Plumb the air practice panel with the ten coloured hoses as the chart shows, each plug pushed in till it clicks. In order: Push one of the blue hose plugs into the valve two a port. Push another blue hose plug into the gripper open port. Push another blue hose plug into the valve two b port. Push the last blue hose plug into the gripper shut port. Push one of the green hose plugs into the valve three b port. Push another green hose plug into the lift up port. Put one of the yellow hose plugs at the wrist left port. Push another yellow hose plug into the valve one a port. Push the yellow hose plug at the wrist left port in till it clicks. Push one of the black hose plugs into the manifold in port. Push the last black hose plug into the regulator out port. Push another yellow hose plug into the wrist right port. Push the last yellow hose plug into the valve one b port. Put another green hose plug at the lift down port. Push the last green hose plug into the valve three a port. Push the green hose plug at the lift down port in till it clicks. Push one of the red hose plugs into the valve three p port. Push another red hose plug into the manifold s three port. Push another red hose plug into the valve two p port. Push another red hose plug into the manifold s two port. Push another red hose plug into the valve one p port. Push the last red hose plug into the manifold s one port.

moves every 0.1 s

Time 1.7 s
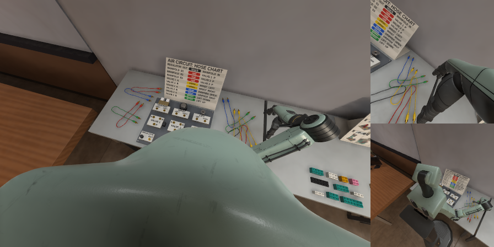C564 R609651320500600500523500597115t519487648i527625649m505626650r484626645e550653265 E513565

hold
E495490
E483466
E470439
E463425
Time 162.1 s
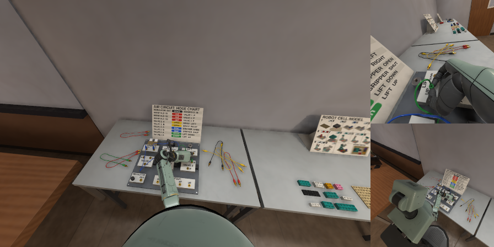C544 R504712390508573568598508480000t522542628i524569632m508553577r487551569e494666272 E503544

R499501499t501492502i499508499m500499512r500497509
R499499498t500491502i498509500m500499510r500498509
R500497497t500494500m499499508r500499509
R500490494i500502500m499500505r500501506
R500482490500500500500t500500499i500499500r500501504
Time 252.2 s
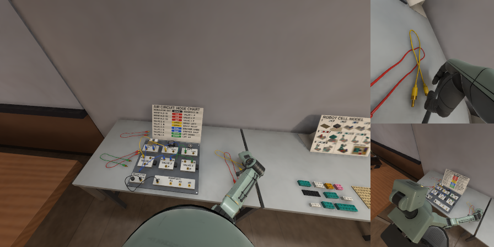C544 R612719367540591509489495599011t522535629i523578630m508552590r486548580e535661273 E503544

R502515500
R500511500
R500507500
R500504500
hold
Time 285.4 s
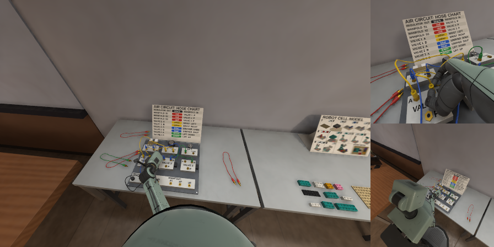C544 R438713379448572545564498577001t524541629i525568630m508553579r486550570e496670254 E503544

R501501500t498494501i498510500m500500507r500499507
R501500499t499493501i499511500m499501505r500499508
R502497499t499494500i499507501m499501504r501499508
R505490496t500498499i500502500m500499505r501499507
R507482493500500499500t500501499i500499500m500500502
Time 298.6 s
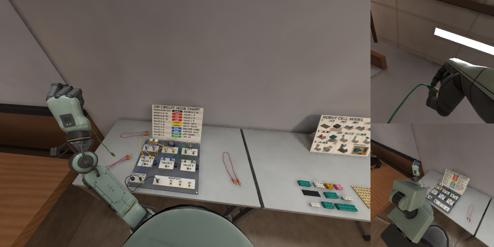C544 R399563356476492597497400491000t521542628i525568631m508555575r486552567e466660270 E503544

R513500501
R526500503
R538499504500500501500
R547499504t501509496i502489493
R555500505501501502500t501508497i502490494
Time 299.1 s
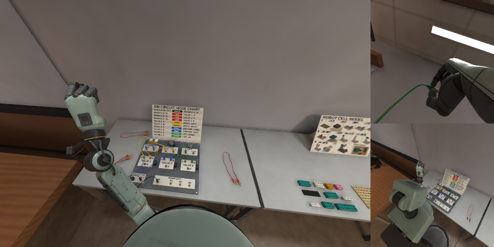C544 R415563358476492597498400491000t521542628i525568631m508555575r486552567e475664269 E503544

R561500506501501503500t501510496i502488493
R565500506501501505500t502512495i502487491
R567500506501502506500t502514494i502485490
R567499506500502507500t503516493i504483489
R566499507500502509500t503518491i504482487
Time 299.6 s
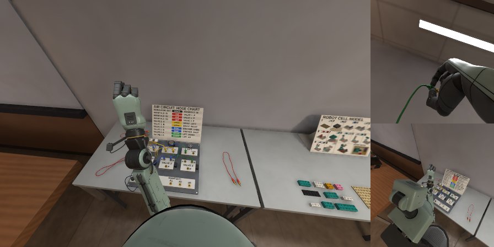C544 R447564361478489597505401490000t521542628i526568631m508555575r486552567e491668264 E503544

R566500507499502510500
R567499507499502510500
R568499507498503511500
R567500507498503511500
R567504506497503511500
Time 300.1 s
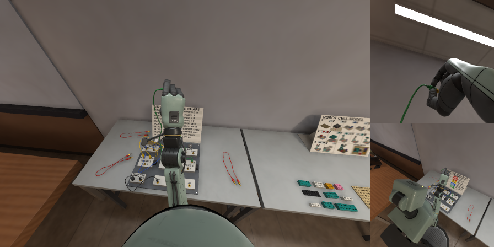C544 R488564364482487598526404492000t520542628i524568631m508555575r486552567e501670260 E503544

R567508506496502512500
R564518504495502512500
R561528503494503512500
R559534501493503513500
R557536501492502513500
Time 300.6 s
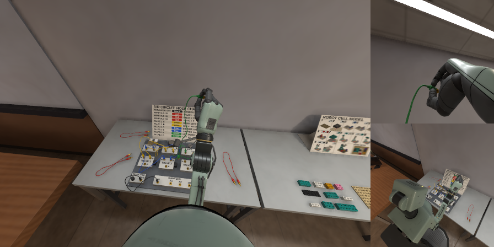C544 R522575365487493599546411500000t520542628i524568631m508555575r486552567e505671252 E503544

R557537501491502513500
R557539502490502514500
R557539502489502514500
R557539501488502514500
R557539501487503514500
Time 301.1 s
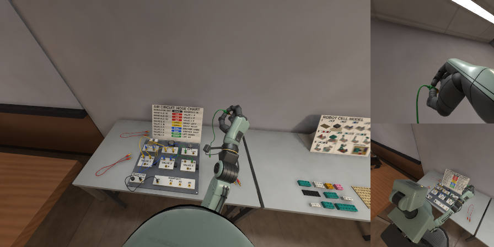C544 R550594365488506599565425512000t520542628i524568631m508555575r486552567e507671248 E503544

R554540502487503514500
R542546505487503515500
R525554509486502515500
R498556514487502516500
R475555517487503516500
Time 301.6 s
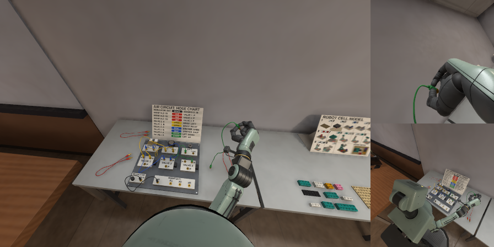C544 R569623369485526595585454526000t520542628i524568631m508555575r486552567e508671249 E503544

R463553518487503515500
R462551518488502514500
R463551518489501513500
R463552517489501512500
R462551517490501510500
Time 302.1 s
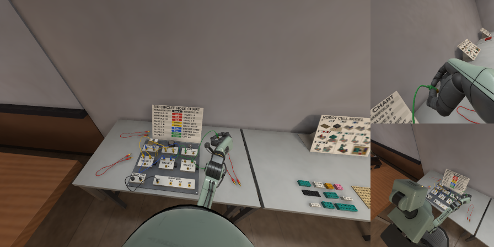C544 R549653378480542589594484529000t520542628i524568631m508555575r486552567e503671243 E503544

R462551517491501509500
R462551517492501507500
R463550517493500505500
R466547515495500503500
R469543513496500502500
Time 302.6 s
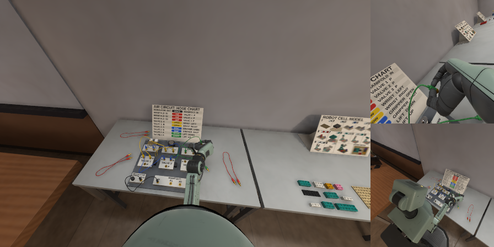C544 R528681387477551583596499528000t520542628i524568631m508555575r486552567e503671245 E503544

R474539511
R479535508
R486531505499499500500
R492527503t504515493i504483488
R497521501t503513494i503485489
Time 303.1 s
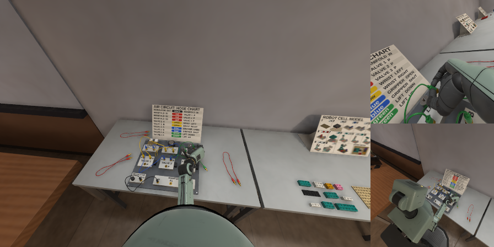C544 R518700392476553582596500529000t521542628i524568631m508555575r486552567e503671248 E503544

R499516500t503509496i503488492m500500499r500500499
R500509500t501506498i501491494
hold
Rr500500501
hold
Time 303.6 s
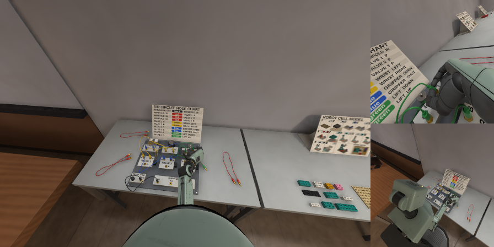C544 R518705392475553581596500529000t521542629i525567630m508555575r486552566e503671249 E503544

hold
R500502501499499502500
R500503501499498503500
R499504502499498503500
R499505502499498503500
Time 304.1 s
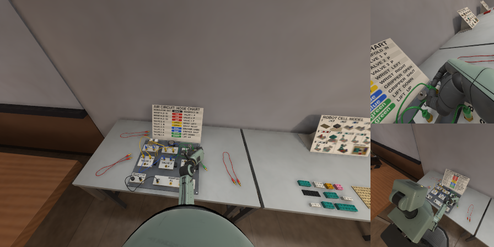C544 R518706392472553580595503531000t521542629i525567630m508555575r486552567e503671249 E503544

R500505501
R500505500
R500504500
R500504500
R500505499t501508497i502490494m500500501
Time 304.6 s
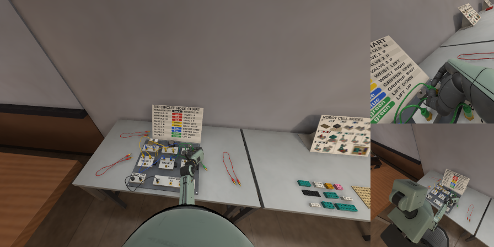C544 R517708393470553580595505532000t522542629i525567630m508555575r486552567e503671250 E503544

R500506499t501511495i503489492
Rt501513494i503487491
Rt501514493i502488494
Rt501515493
Ri500487493
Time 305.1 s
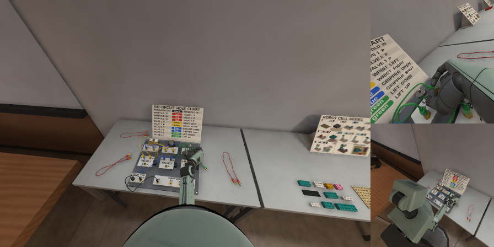C544 R517710392470553580595505532000t522542629i527567630m508555575r486552567e503671250 E503544

R500500500500500501500
hold
Ri500486492
Rt502516491i500485491
Rt502515492i500486492
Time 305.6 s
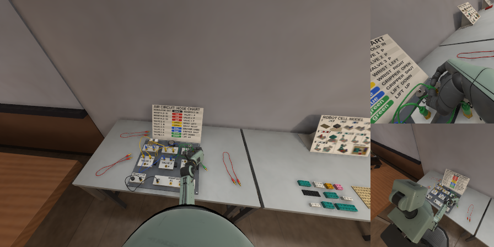C544 R517710392470553579595506532000t522542629i526567631m508555575r486552567e503671250 E503544

Rt502513494i501487493
Rt502515492i502485491
hold
Rt502517491i500485490
Rt502514493i501487492
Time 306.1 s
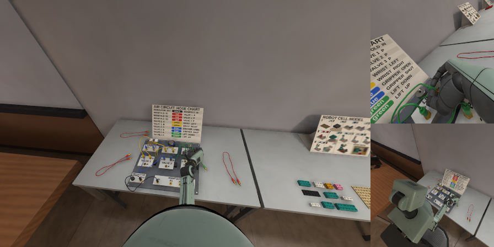C544 R517710392470553579595506532000t522542629i526567632m508555575r486552567e503671250 E503544

Rt502512494i501489493
Rt502513494i501487493
Ri502488493
Rt501510495i500490494
R501500499t501510495i499491495
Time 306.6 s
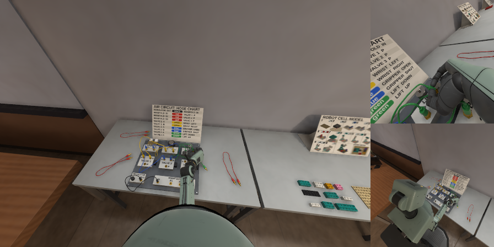C544 R517710393470553580595506532000t521542629i524568632m508555575r486552567e504671250 E503544

R502500496t502508496i502492495
R502500495
R502500494
R502501494t501509496
R502502494
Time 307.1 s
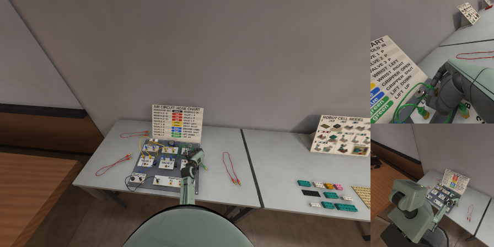C544 R518709391470552580595506532000t522542630i525568632m508555575r486552567e504671248 E503544

R502503494
R503503493
R503503494t500508496i501492496
R502504494
R502505495
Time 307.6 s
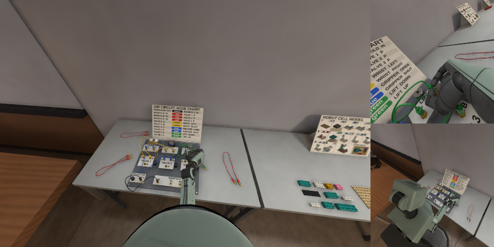C544 R519709389470552580595506532001t524542630i525568632m508555575r486552567e503671246 E503544

R502506497
hold
hold
hold
R501502497t499510496i502490495m500499501r500499501
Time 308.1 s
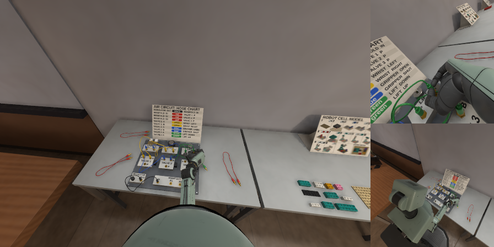C544 R519709389470552580595506532001t524542630i525568632m508555575r486552567e504671247 E503544

R501498497t500516492i503485491m500499502r500499502
R501494497t501522488i504479486
R501492498r501500500
R501494499m500500499r500500499
Rt502520489i503480487
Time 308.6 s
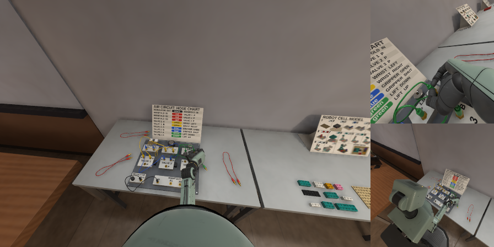C544 R519707388470553579595506532000t522543629i525568633m508554577r486551568e503671245 E503544

Rt502515492i503484490m500501498r500501498
Rt502511495i502488493m500501498
hold
hold
Rm500500501r500500501
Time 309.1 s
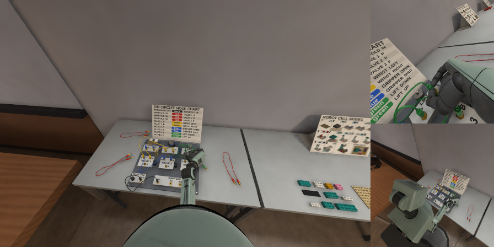C544 R519706388470553579595506532000t522543630i525568633m508555575r486552566e503671245 E503544

hold
hold
R498500503497501500500
R497501505495501500500
R497500507494502500500t502512494i502487492
R497501506493502500500t502511495i502488493
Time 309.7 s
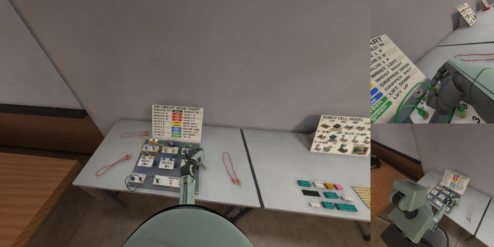C544 R518707390471557577595508529000t522542630i525568633m508555576r486552567e503671249 E503544

R498502503t502512494i502487492
R499502501t502511495i502488493
R500503500
R500504500
R501504500
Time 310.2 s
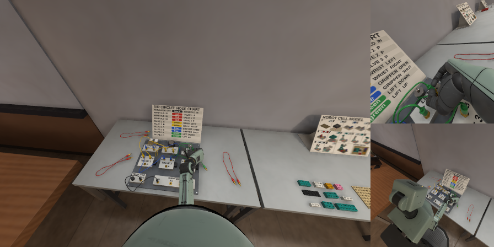C544 R517708391472560575595509529000t522542630i524568633m508555576r486552567e503671251 E503544

R501504499t501512494
Rt501511494
R500501500
hold
hold
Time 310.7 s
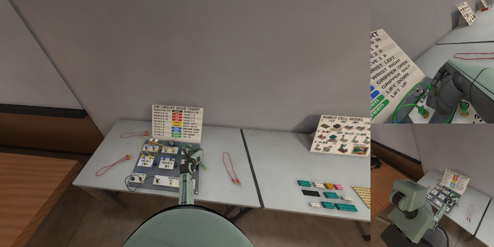C544 R518710391472560575595509528000t522542630i524568633m508555576r486552567e503671251 E503544

hold
Rt501510495i502489494
R500500499t501508496i502491495
R501500497t501507496i502492495
R502501496t501506497i502493496
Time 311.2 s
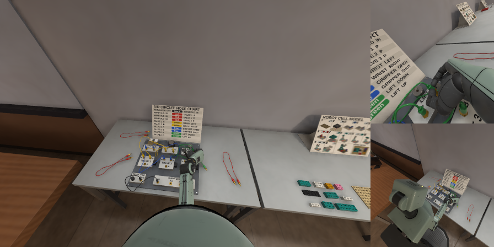C544 R518710390472560575595509529000t522542629i525568633m508555576r486552567e503671250 E503544

R502501496i501493496r500499500
R502501495
R502502495
R501503495t500507497
R501503495i501492496
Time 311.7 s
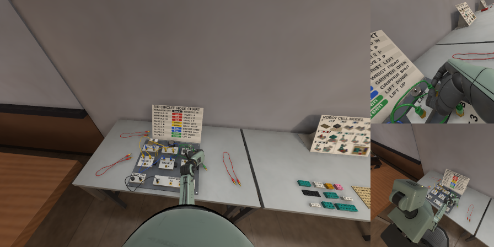C544 R519709389472560575595509529001t522542629i525569633m508555576r486551567e503671248 E503544

R501503496t500508496i501492495
R500504498
hold
Rt501508497
hold
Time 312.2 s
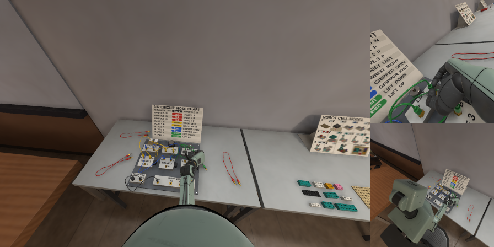C544 R519710388472560575595509528001t522542629i524569632m508555576r486551567e503671248 E503544

R500503499
hold
hold
Rt501512494i503487493m500499502r500500501
R500504499t502519490i504482489r500500502
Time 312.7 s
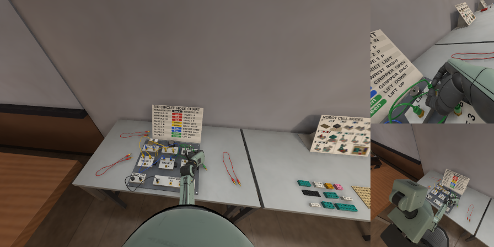C544 R519710388472560575595509528001t523542629i525569632m508554576r486551568e503671248 E503544

R500506499t502522488i504479486m500499501r500500501
R500507499m500500499
R499508499r500500499
R499510499
R500511499
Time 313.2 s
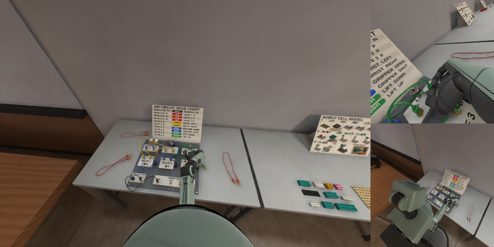C544 R519711388472560575595509528000t523542630i525568632m508554576r486551568e503671249 E503544

R500512499
hold
hold
hold
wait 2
R500507499t501520489i503481488
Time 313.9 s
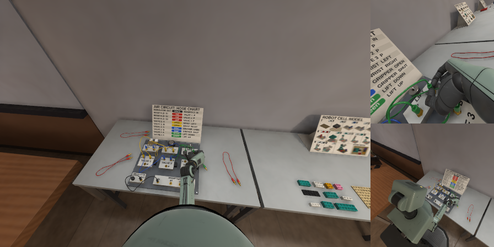C544 R519712388472560575595509528000t524542630i525568632m508554576r486551568e503671249 E503544

R500503499t500511494i501491494m500499505r500498505
R499502500t499500498i499503498m500500507r500500508
Rt499496500i499507499m500498510r500498510
R499499501t499495500i499507499m500499509r500498508
R498495504t499495500m500499505
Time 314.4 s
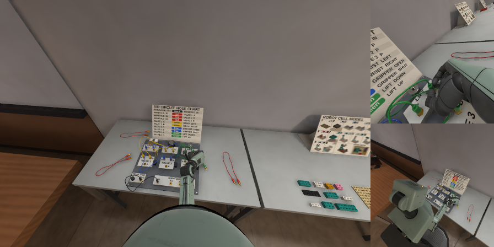C544 R519711388472561575595509528005t523539629i524574631m508552587r487549578e503671248 E503544

Rt499501500i500496500m500501503
Rt499501500i500496500
R499500500t500500501i500495500
Rt500499500i500495500
hold
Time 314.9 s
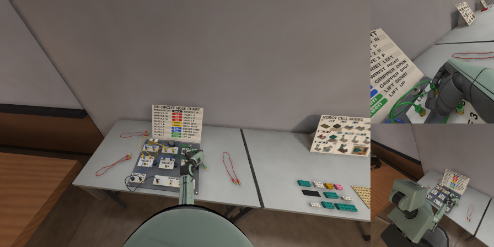C544 R518710389472560575595509528005t522538629i524571631m508552589r487548580e503671249 E503544

Rt501505498i501496498m500500499r500501499
Rt501512495i502491494m500500496r500500497
Rt502518491i503485490r500500496
Rt503520490i504482489m500500496
Rm500500496r500500496
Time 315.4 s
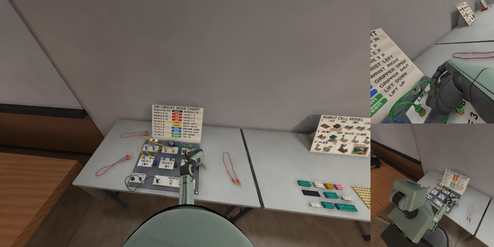C544 R518711389472560575595509529000t522543627i527569630m508553585r487548576e503671249 E503544

Rt503517492m500500496
Rm500500496r500500497
Rm500500496r500501497
hold
Rm500500497r500501497
